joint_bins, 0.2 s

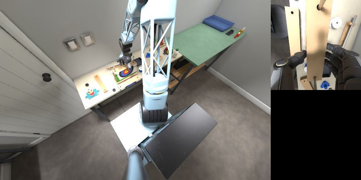R joints 32 26 17 122 -11 26 -7, 606 -157 165, 13 1 -99, 99 -2 13, 54, tips 0 -39 175, 30 38 178, 0 38 178, -30 38 178. Torso joints 680. Base. Camera -6 164 864, 40 -29 -87, -59 -81 0

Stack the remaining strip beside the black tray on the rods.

127 129 127 128 127 127 129 66 128 128 128 128 128 128 128 128 128 128 128 128 128 128 128 128
